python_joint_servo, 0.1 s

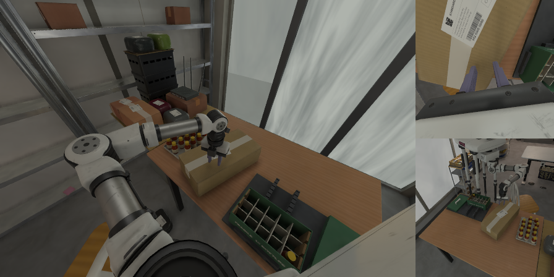R joints -31 99 90 117 81 86 -41, 625 -204 163, -1 0 -100, -70 -71 1, 36. Torso joints 618. Base. Head -21 41. Camera 249 -30 668, 70 -26 -66, -35 -94 0
arm.servo_j([-0.538, 1.731, 1.568, 2.034, 1.418, 1.502, -0.712])
arm.gripper.move(0.036)
torso.move(0.618)
base.move(0.000, 0.000, 0.000)
head.move(-0.359, 0.722)

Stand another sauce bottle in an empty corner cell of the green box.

arm.servo_j([-0.541, 1.720, 1.579, 1.886, 1.434, 1.517, -0.490])
head.move(-0.356, 0.722)
